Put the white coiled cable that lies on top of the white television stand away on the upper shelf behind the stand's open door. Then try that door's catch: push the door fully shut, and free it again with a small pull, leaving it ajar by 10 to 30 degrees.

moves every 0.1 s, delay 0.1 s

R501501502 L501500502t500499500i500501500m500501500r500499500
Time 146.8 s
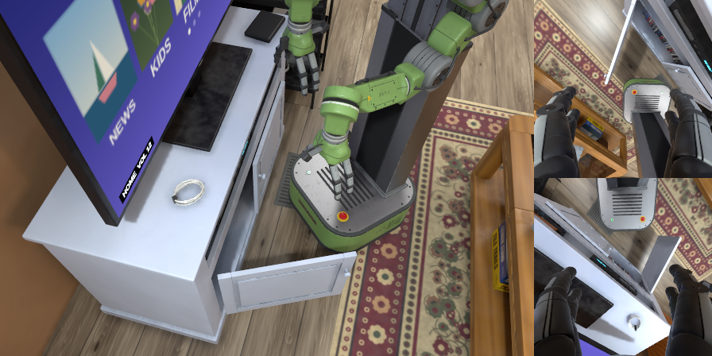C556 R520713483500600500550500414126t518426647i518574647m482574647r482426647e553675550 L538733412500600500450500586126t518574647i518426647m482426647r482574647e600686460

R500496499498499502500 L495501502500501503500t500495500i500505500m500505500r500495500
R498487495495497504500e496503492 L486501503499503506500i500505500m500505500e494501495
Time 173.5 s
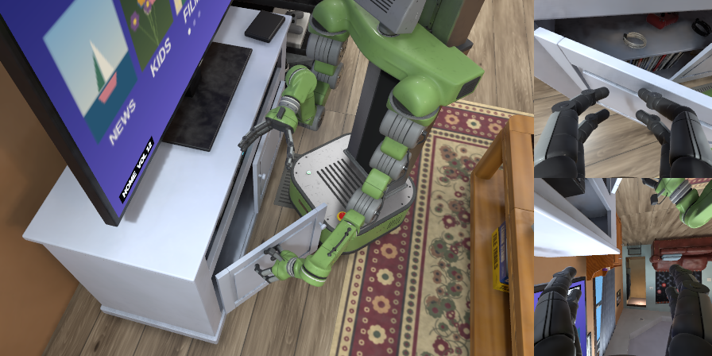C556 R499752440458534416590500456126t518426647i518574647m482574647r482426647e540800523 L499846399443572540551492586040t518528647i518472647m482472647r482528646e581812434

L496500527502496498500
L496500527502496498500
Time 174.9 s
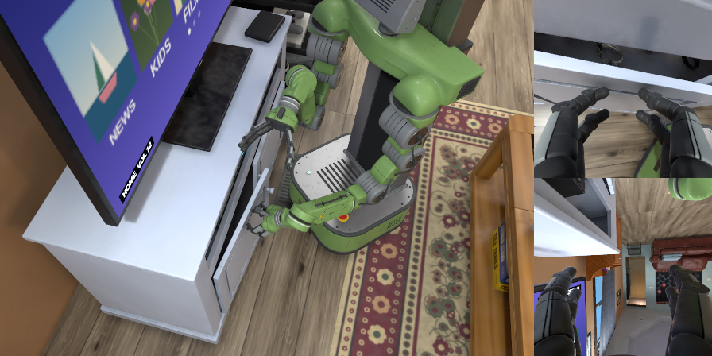C556 R499752440458534416590500456126t518426647i518574647m482574647r482426647e540800523 L489846439443574536530477593040t518528647i518472647m482472647r482528646e591816455

L492501523502497499500
L493501522501497499500
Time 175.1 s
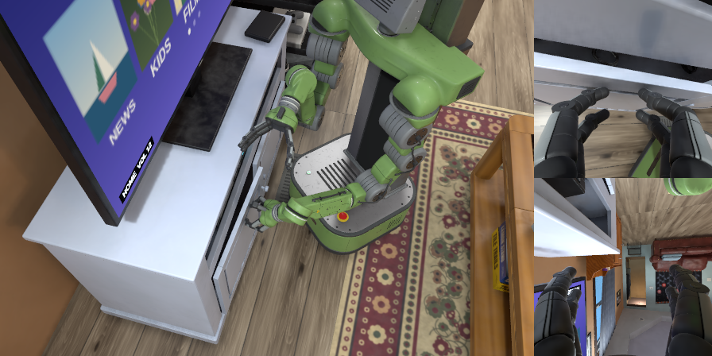C556 R499752440458534416590500456126t518426647i518574647m482574647r482426647e540800523 L488846444443574536527476593040t518528647i518472647m482472647r482528646e591816456

L494500520501498499500
L496500512501499500500
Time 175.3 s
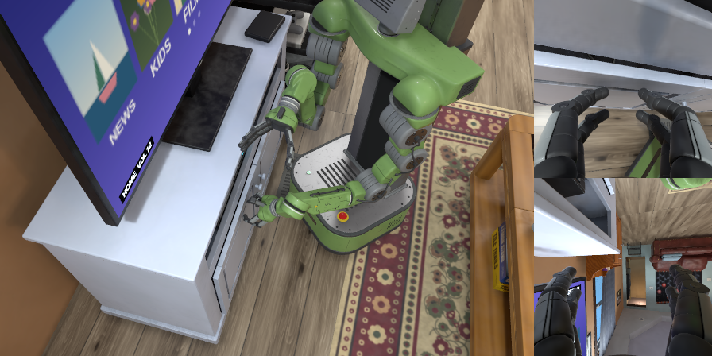C556 R499752440458534416590500456126t518426647i518574647m482574647r482426647e540800523 L486846449443574535525475593040t518528647i518472647m482472647r482528646e592816457

hold
L499501502
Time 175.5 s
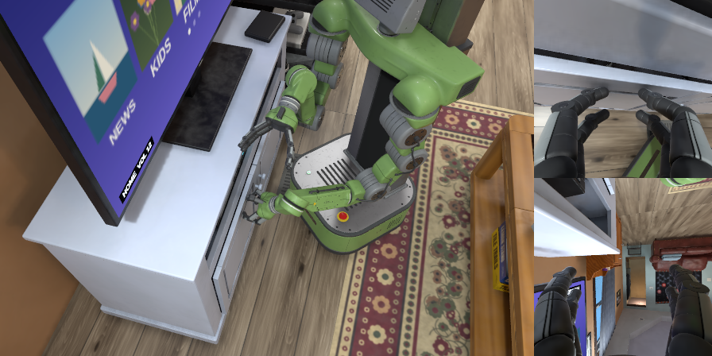C556 R499752440458534416590500456126t518426647i518574647m482574647r482426647e540800523 L486846450443574535524474594041t518528647i518472647m482472647r482528646e592816457

hold
L501501503t500499500
L510503508
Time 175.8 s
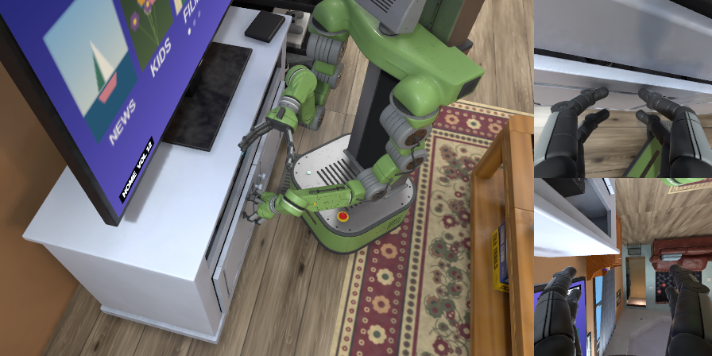C556 R499752440458534416590500456126t518426647i518574647m482574647r482426647e540800523 L486846450443574535524474594041t518528647i518472647m482472647r482528646e592816457

L521507515
L525513524
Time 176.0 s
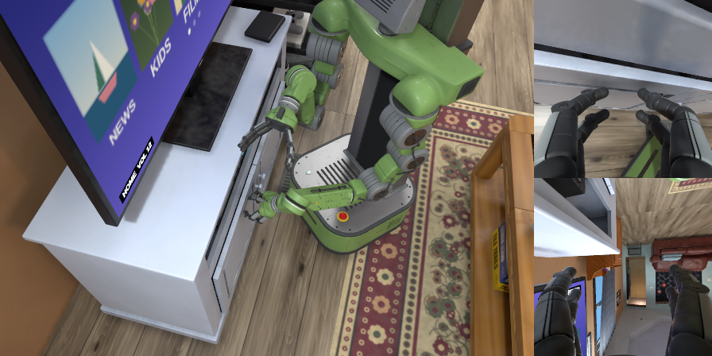C556 R499752440458534416590500456126t518426647i518574647m482574647r482426647e540800523 L488847453443574536524474593040t518528647i518472647m482472647r482528646e594817458

L522519532
L518524538
